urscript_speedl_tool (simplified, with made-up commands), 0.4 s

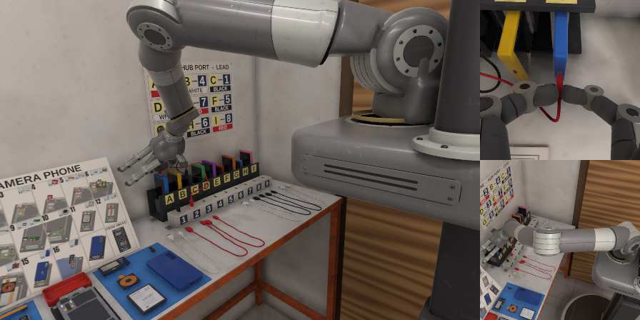R -303 307 1008, -46 76 46, -72 -1 -70, 1, tips 0 -14 157, 30 126 155, 0 11 159, -30 126 156. Base. Camera 1267, -1 27 96, 100 4 0

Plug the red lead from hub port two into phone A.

speedl(in_tool([0.007, 0.000, 0.010, 0.00, 0.00, 0.00]), a=5)
rq_move(255)
set_thumb([0.000, 0.000, 0.000])
set_index([0.000, 0.000, 0.000])
set_middle([0.000, 0.000, 0.000])
set_ring([0.000, 0.000, 0.000])
set_base([0.000, 0.000, 0.000])
